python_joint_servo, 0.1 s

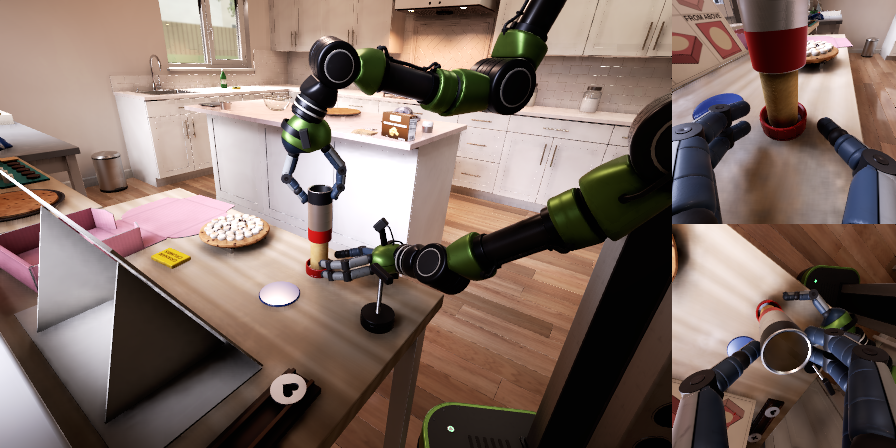R joints -24 17 85 -9 -76 -165, 551 -27 180, -21 -6 -98, -97 -13 21, 43, tips 0 -31 145, 12 29 146, -12 29 146. L joints -30 1 48 134 -31 -53, 517 -23 30, 95 -18 -25, -22 -96 -15, 69, tips 0 44 145, 12 -43 146, -12 -42 146. Torso joints 845. Base. Camera 454 615 417, 9 -90 -42, -99 -11 3
right.servo_j([-0.415, 0.297, 1.484, -0.155, -1.320, -2.872])
right.gripper.move(0.043)
right.move_thumb(0.000, -0.031, 0.145)
right.move_index(0.012, 0.029, 0.146)
right.move_middle(-0.012, 0.029, 0.146)
left.servo_j([-0.516, 0.014, 0.835, 2.347, -0.544, -0.929])
left.gripper.move(0.069)
left.move_thumb(0.000, 0.044, 0.145)
left.move_index(0.012, -0.043, 0.146)
left.move_middle(-0.012, -0.042, 0.146)
torso.move(0.845)
base.move(0.000, 0.000, 0.000)

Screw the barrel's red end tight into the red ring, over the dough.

right.servo_j([-0.416, 0.289, 1.408, -0.161, -1.234, -2.856])
right.gripper.move(0.028)
right.move_thumb(0.000, -0.018, 0.142)
right.move_index(0.012, 0.020, 0.144)
right.move_middle(-0.012, 0.020, 0.144)
left.servo_j([-0.492, 0.129, 0.645, 2.393, -0.608, -1.002])
left.gripper.move(0.070)
left.move_index(0.012, -0.042, 0.146)
